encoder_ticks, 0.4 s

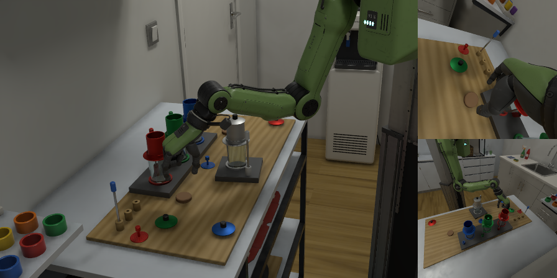R joints 11 10 101 -76 6, 537 -245 94, -2 -11 -99, 99 -12 -1, 38, tips 15 10 124, 15 83 126, 6 43 74, -10 40 67. Torso joints 845. Base. Camera 959 793 709, -40 -81 -42, -88 47 -6
2169,2164,3194,1187,2121,38,15,10,124,15,83,126,6,43,74,-10,40,67,845,0,0,2048

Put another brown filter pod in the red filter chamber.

2151,2159,3137,1268,2115,38,15,11,124,15,84,125,6,43,75,-10,40,67,845,0,0,2048
